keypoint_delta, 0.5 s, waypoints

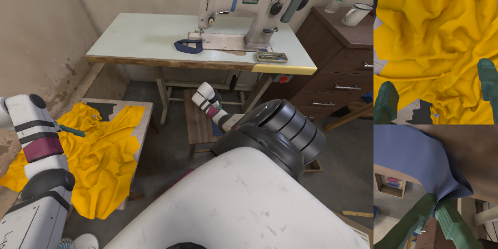R 211 650 490, 54 84 7, -12 -1 99, 2. L -491 480 190, 0 100 0, -77 0 -64, 100. Camera 1160, 0 87 49, 100 0 0

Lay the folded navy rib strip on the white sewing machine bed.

R486396476499487578472486577 L500500500500500500500500500
